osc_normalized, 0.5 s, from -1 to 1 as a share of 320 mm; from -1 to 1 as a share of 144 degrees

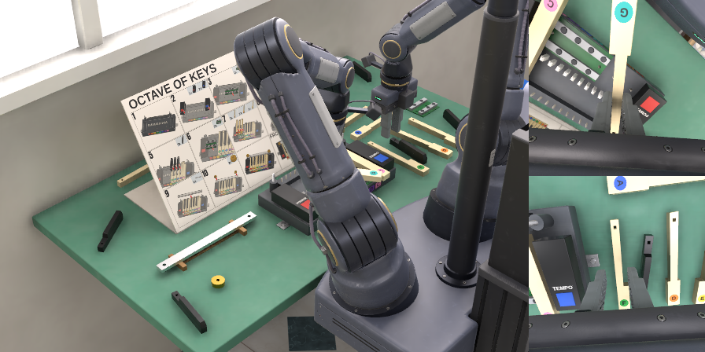R 353 -266 79, 0 0 -100, -1 -100 0, 26. L 320 -15 115, 0 1 -100, -54 84 1, 11. Base. Camera -619 1057 1132, 59 -55 -59, -70 -72 -2

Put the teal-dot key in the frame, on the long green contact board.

[0.000, -0.005, -0.004, 0.000, 0.000, 0.000, 0.53, 0.152, -0.169, -0.059, 0.000, 0.000, -0.191, 1.00, 0.000, 0.000, 0.000]
